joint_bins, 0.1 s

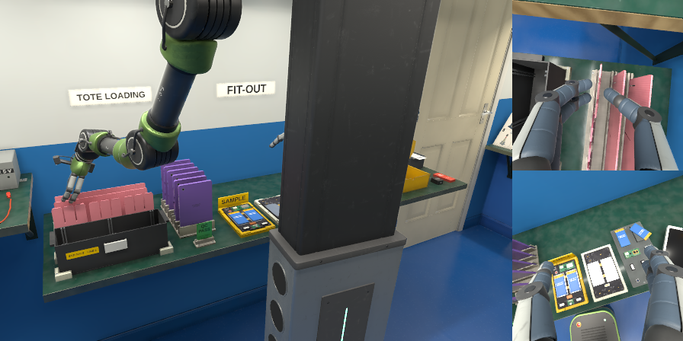R joints 15 -6 117 48 -79 73, 556 -242 1118, 65 -4 -76, -13 -99 -5, 126, tips 0 -75 146, 12 74 147, -12 74 147. L joints 25 26 60 -12 -42 158, 621 555 987, -9 44 -89, 99 13 -3, 17, tips 0 18 145, 12 -16 147, -12 -16 147. Torso joints 831. Base. Camera -631 396 1542, 86 -36 -37, -37 -93 3

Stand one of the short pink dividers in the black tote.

128 128 128 128 128 128 255 128 128 128 128 128 128 128 128 128 128 128 127 128 128 128 35 128 128 128 128 128 128 128 128 128 128 128 128 128
